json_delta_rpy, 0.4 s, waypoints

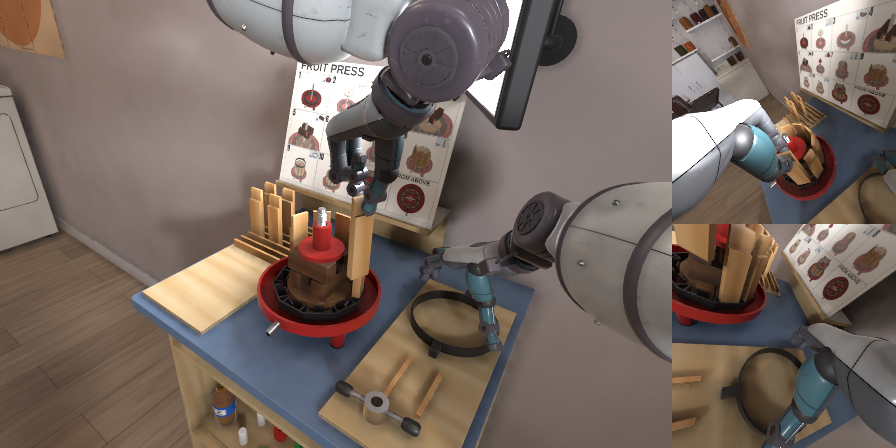R 832 -97 45, 0 0 -100, 51 86 0, 119, tips 22 -38 136, 30 153 137, 6 153 138. L 682 25 273, 14 4 -99, -15 -99 -6, 0, tips 21 -46 153, 25 -68 155, 9 -55 79. Base. Camera 274 -244 489, 70 54 -47, 63 -78 5

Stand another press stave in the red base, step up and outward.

{"right": {"position": {"x": 0.8, "y": 1.1, "z": 1.5}, "rotation": {"roll": -0.1, "pitch": -0.1, "yaw": 0.0}, "thumb": {"thumb_x": -0.1, "thumb_y": 0.1, "thumb_z": 0.0}, "index": {"index_x": -0.1, "index_y": 0.0, "index_z": -0.1}, "middle": {"middle_x": 0.1, "middle_y": 0.2, "middle_z": -0.3}}, "left": {"position": {"x": -0.3, "y": 22.0, "z": -60.0}, "rotation": {"roll": -0.3, "pitch": 0.5, "yaw": 4.7}, "thumb": {"thumb_x": 2.2, "thumb_y": -17.5, "thumb_z": -5.8}, "index": {"index_x": 3.0, "index_y": 17.4, "index_z": -7.4}, "middle": {"middle_x": 0.0, "middle_y": 0.0, "middle_z": -0.1}}, "base": {"forward": 0.1, "left": 0.1, "turn_left": 0.0}}
